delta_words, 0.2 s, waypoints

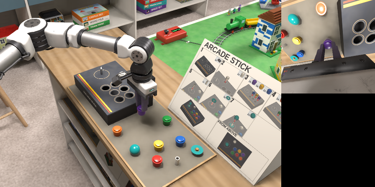R 3 677 749, 0 100 0, -56 0 83, 23. Camera 773, 0 64 77, 100 0 0

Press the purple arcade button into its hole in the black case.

R left 20 up 18 away 42 tipaway 0 close 23
